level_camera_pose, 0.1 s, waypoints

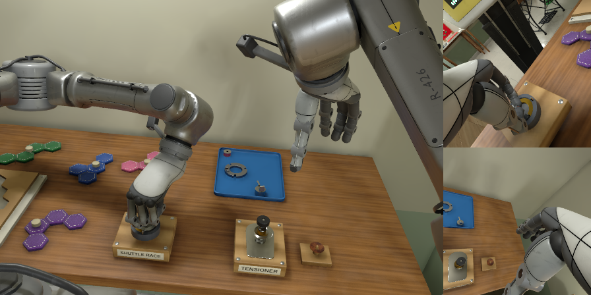R 163 337 542, 0 100 0, 64 0 77, 104, tips 9 -10 133, 25 112 135, 7 113 135, -11 113 131. L -108 588 616, -2 100 -5, 50 6 86, 0, tips 18 -42 122, 20 -58 124, 7 -48 68, -11 -47 60. Camera 639, 4 54 84, 100 -7 0
R541584385500600500564500577104t500500500i500500500m500500500r500500500 L473647404498600495550506586000t500500500i500500500m500500500r500500500

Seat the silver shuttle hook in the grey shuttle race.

R541584386500600500564500577104 L473648404498600495551506586000t502491496i501508496r500501500
